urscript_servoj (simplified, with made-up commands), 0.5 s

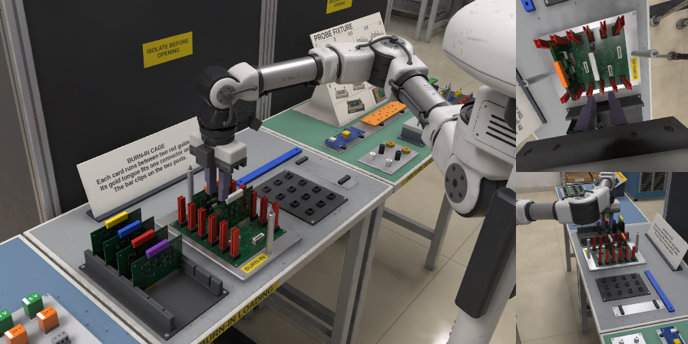R joints 24 100 -90 109 -81 87 -21, 647 243 147, 0 0 -100, -96 -27 0, 23. Torso joints 641. Base. Camera -121 686 737, 70 -49 -52, -55 -83 5
servoj([0.4186, 1.7460, -1.5696, 1.9003, -1.4075, 1.5157, -0.3698])
rq_move(202)
set_torso([0.641])
set_base([0.000, 0.000, 0.0000])

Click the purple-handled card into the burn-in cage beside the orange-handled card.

servoj([0.1099, 1.7530, -1.5969, 1.7411, -1.3982, 1.5161, -0.2226])
set_base([0.000, 0.000, -0.0001])
